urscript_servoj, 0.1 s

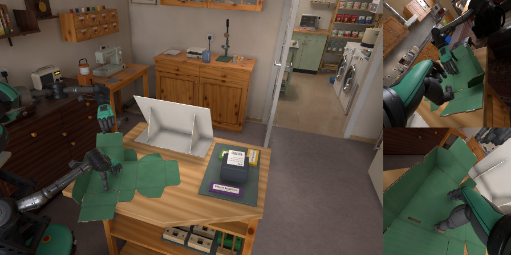R joints 58 23 -40 80 75 -82 -54, 560 -56 20, 8 2 -100, 3 100 2, 90, tips 21 -1 126, 21 106 124, 2 103 127, -13 107 122, -28 104 102. L joints 79 57 -62 97 115 -63 -48, 524 136 148, 10 -23 -97, -17 95 -24, 10, tips 18 -29 107, 18 -65 108, 6 -44 74, -10 -40 66, -21 -39 59. Torso joints 229. Base. Camera 801 -951 791, 11 86 -49, 99 -11 3
servoj([1.0140, 0.4012, -0.6972, 1.3927, 1.3022, -1.4356, -0.9463]) # right
rq_move(15) # right
set_thumb([0.021, -0.001, 0.126]) # right
set_index([0.021, 0.106, 0.124]) # right
set_middle([0.002, 0.103, 0.127]) # right
set_ring([-0.013, 0.107, 0.122]) # right
set_little([-0.028, 0.104, 0.102]) # right
servoj([1.3818, 0.9974, -1.0876, 1.7000, 2.0066, -1.1049, -0.8440]) # left
rq_move(228) # left
set_thumb([0.018, -0.029, 0.107]) # left
set_index([0.018, -0.065, 0.108]) # left
set_middle([0.006, -0.044, 0.074]) # left
set_ring([-0.010, -0.040, 0.066]) # left
set_little([-0.021, -0.039, 0.059]) # left
set_torso([0.229])
set_base([0.000, 0.000, 0.0000])

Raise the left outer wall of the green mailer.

servoj([1.0166, 0.4762, -0.6697, 1.5484, 1.3032, -1.4413, -0.7753]) # right
rq_move(25) # right
set_thumb([0.022, 0.001, 0.126]) # right
set_middle([0.003, 0.104, 0.126]) # right
servoj([1.3809, 0.9995, -1.0884, 1.7064, 2.0044, -1.1018, -0.8407]) # left
set_base([0.000, 0.000, 0.0003])
